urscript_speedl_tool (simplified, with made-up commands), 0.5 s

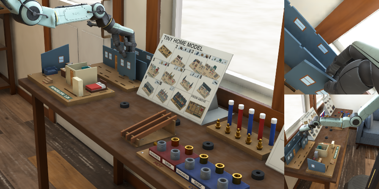R -66 589 2092, 22 97 -10, 79 -12 60, 1, tips 19 47 148, 30 67 150, 8 67 150, -13 50 69. Base. Camera 721, 1 36 93, 100 -2 0

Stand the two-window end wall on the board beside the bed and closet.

speedl(in_tool([-0.048, -0.026, -0.028, -0.05, 0.03, -0.25]), a=5)
rq_move(255)
set_thumb([0.000, 0.000, 0.000])
set_index([0.000, 0.000, 0.000])
set_middle([0.000, 0.000, 0.000])
set_ring([0.000, 0.004, -0.001])
set_base([0.000, 0.000, 0.000])
